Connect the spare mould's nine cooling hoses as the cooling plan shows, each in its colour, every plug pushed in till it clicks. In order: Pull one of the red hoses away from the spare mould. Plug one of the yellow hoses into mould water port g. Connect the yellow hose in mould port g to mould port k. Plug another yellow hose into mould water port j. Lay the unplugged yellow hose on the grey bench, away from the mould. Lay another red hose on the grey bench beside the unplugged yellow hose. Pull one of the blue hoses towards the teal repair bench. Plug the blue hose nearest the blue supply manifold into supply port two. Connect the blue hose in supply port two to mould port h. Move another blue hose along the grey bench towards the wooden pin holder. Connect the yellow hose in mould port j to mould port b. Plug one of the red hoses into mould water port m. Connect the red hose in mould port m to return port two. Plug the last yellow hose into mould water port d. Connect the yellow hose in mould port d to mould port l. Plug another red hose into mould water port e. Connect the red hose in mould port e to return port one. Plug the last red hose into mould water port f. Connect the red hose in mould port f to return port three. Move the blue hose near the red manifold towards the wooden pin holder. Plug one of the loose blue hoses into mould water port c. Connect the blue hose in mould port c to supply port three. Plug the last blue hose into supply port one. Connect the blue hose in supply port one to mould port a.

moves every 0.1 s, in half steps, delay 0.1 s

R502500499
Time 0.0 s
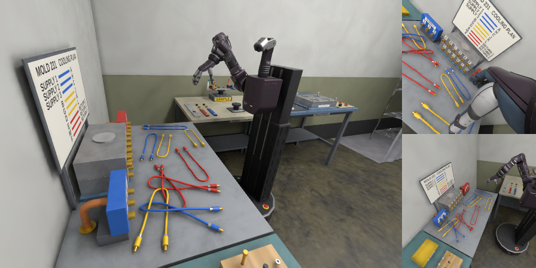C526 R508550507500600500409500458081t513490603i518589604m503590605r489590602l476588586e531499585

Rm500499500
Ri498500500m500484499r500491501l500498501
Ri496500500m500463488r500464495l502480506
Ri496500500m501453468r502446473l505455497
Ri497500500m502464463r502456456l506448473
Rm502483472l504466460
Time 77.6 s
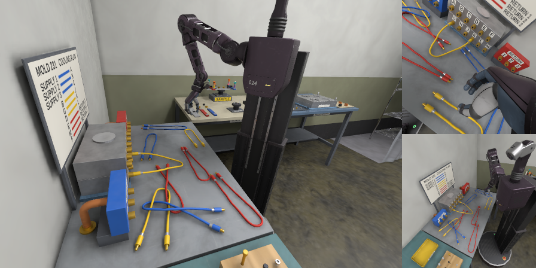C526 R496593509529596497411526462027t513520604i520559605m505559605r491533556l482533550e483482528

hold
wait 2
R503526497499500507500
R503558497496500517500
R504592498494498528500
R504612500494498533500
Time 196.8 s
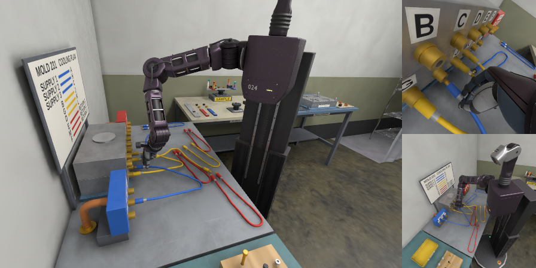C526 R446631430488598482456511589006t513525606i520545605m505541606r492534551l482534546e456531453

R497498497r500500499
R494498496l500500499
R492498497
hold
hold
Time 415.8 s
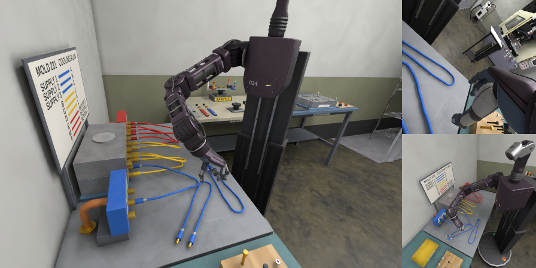C526 R517603377503598483598500519066t514497604i517586605m504564603r492534556l482533550e480545440

Rm501510499
hold
hold
B504502500
B515507500
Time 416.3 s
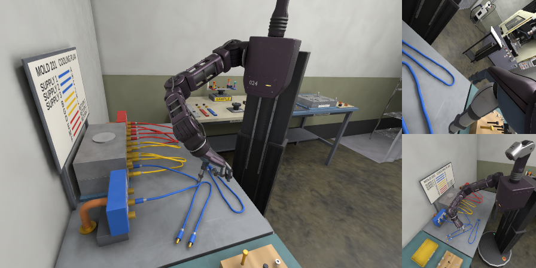C526 R517603377503598483598500519081t513490603i520589604m505590605r492534556l482533550e480545440

B530513499
B540518499
B543519499
B537517499
B524511499
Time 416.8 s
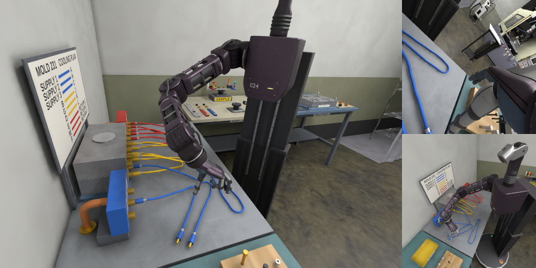C526 R513603359503599483598500519081t513490603i520589604m505590605r492534556l482533550e477545422

hold
hold
hold
hold
hold
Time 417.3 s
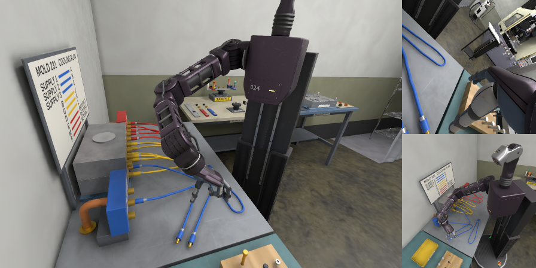C526 R512603355503598482598501519081t513490603i520589604m505590605r492534556l482533550e475545417

hold
hold
hold
hold
hold
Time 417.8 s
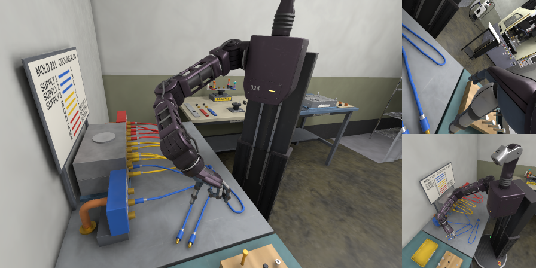C526 R512603354503598483598500519081t513490603i520589604m505590605r492534556l482533550e475545416

R500506500502482504500t500502501i500498501m500497501e506486482
R495512504501460508500t500511501i500488501m500487500e512472462
R489518505500440511500t500511501m500488500e523460445
R486524508501428513500t500511501i500488500m500489500e534456432
R486526508501422513500i500490500m500488500e544458434
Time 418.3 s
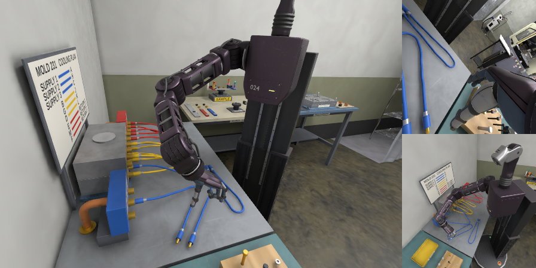C526 R510606355503599484590504543070t513497605i520579606m505580605r492534556l482533550e478540409

R484526509499418513500t500505499i500488500m500488500e548464439
R484524509496420512500t500507499i500489500m500488500e547470446
R482524508496420512500t500509500i500489500m500489500e542480461
R482524510496418510500t500510500i500495500m500495500
R484524509498418510500t500511500i500495500m500496500
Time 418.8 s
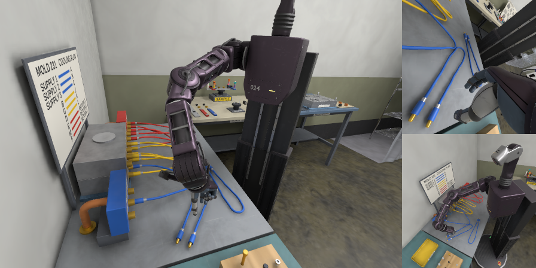C526 R505613357503599485537513592042t513509605i520563606m505563606r492534556l482533550e489531395

R484522509499420509500t500501499m500498499
R484520509504418509500t500506499i500494499m500494499r500500498l500500499
R486516508506418510500t500502500i500498500m500498500r500499500l500499500
R486514508507420512500t500510498i500496499m500497499r500500499l500500499
R485512506506422515500t500502500i500501500m500501500r500500501l500500501e508498494
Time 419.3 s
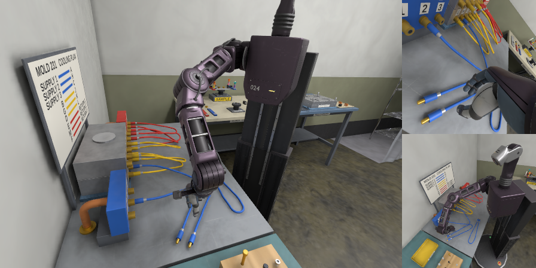C526 R500619359506599490463512592026t513518604i520556605m505556605r492534555l482533550e495531391

R485514506506422515500i500503500m500502500e504500498
R486522508504420516500e499504503
R487528510501424517500e496512506
R490536508501434517500e499526509
R494540507499452513500e504530509
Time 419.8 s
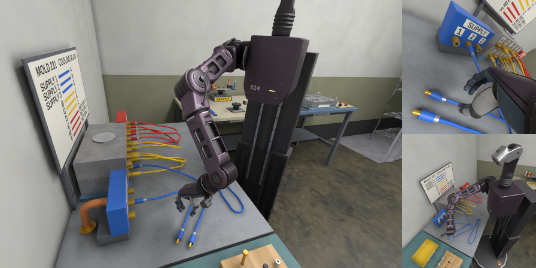C526 R496624361497600496410499544026t513521604i520559605m505558605r492534556l482533550e495532391

R499526503499474509500
R501508502
hold
hold
hold
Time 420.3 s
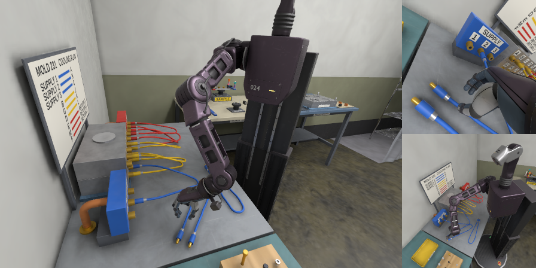C526 R494630362491599495403493522026t513521604i520559605m505558605r492534556l482533550e496536392

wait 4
R498512486492498501500e500518506
R493528473486496502500e505538513
R494534476488498503500e514542512
R497532488493498503500e512538514
R502528495e510534513
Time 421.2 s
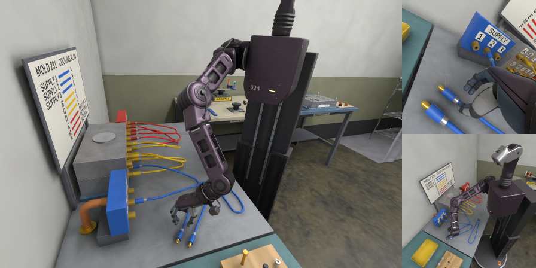C526 R493634357490599488403493522026t513521604i520559605m505558605r492534556l482533550e498542394

R502524499e508528514
R503516501
hold
hold
hold
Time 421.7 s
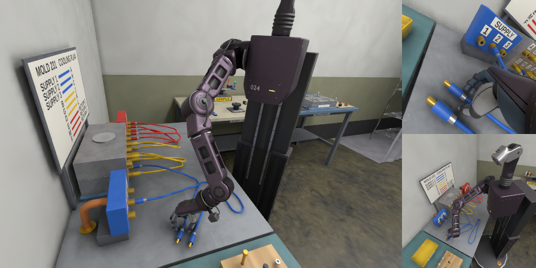C526 R493640357490599487402493521026t513521604i520559605m505558605r492534556l482533550e500548397

R500502500
R501506502t500504500i500496500m500496500
R503506501
Ri500495500m500496500
Rt499504500i500495500m500496500
Ri500495500m500496500
